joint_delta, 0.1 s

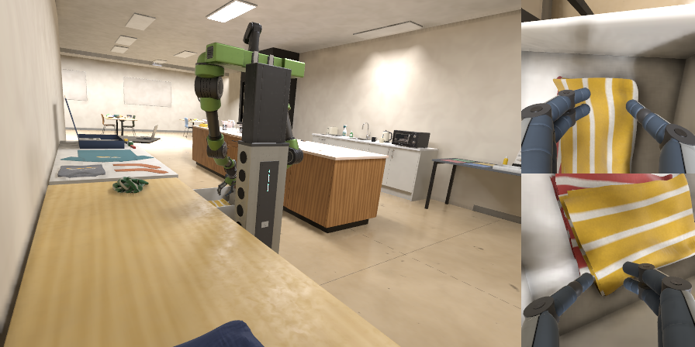R joints -14 -30 97 22 -79 10, 252 -116 683, 42 25 -87, 91 -20 38, 38, tips 0 -28 146, 12 27 147, -12 27 147. L joints -47 20 51 6 -50 124, 468 -117 709, 28 35 -89, -2 -93 -37, 45, tips 0 32 145, 12 -31 147, -12 -30 147. Torso joints 675. Base. Camera -1279 907 1309, 77 -60 -21, -60 -80 7

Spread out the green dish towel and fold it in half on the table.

R475505524484443543501t500500500i500500500m500500500 L511469579519464484501t500499500i500500500m500501500 B500500500
